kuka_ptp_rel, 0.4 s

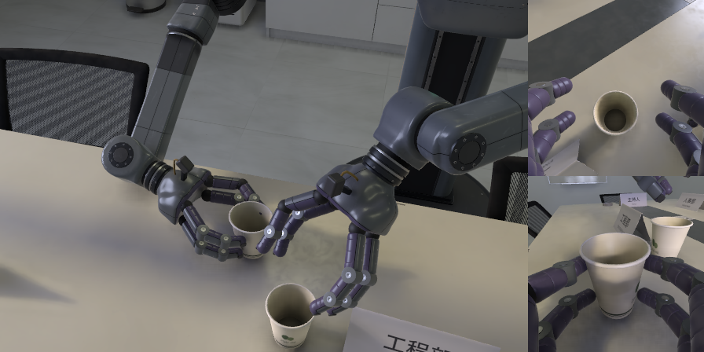R joints 44 66 -76 62 -7 76 147, 644 -361 57, 25 95 -21, 97 -26 0, 58, tips 22 -39 176, 22 38 176, -22 35 175, -22 -35 175. L joints 91 7 -98 62 -102 40 -66, 780 -241 160, 55 -46 -70, -64 -76 -1, 102, tips 22 61 176, 22 -60 176, -22 -61 176, -22 61 176. Torso joints 553. Camera 1202 -185 773, -69 -18 -70, -25 97 0

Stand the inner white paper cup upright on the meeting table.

R: PTP_REL {A1 -0.39, A2 -1.15, A3 -0.23, A4 -1.68, A5 0.11, A6 0.52, A7 -0.80}
R: GRIP(43.7)
L: PTP_REL {A1 4.65, A2 5.93, A3 0.99, A4 9.95, A5 -0.09, A6 4.15, A7 4.00}
L: GRIP(102.3)
